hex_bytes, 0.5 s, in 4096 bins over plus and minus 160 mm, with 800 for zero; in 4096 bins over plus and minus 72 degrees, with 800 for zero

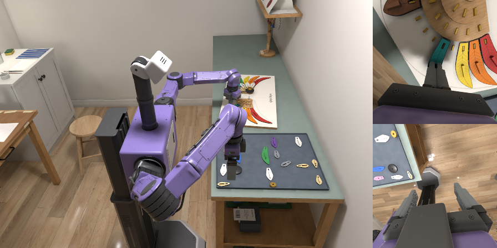R 110 741 742, 0 100 0, -9 0 -100, 94. L 219 1001 1518, 0 100 0, 75 0 -66, 5. Base. Camera 1893, -4 59 81, 100 6 0

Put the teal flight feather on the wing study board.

8008008008008008000007FE80C8477FF8007F2FFF800800800
